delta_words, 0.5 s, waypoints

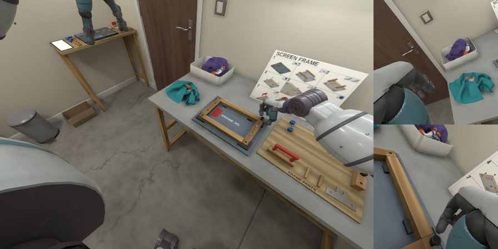R 424 551 477, 0 100 0, 4 0 100, 13, tips 24 34 133, 26 80 135, 9 55 87. L -270 155 527, 0 100 0, -46 0 -89, 119, tips 21 13 152, 30 -130 154, 6 -130 154. Base. Camera 601, 0 78 62, 100 0 0

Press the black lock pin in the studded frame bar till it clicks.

R up 20 away 1 tipaway 0 close 7t500507500i499500500m500500506 L left 1 tipaway 0 B500500500
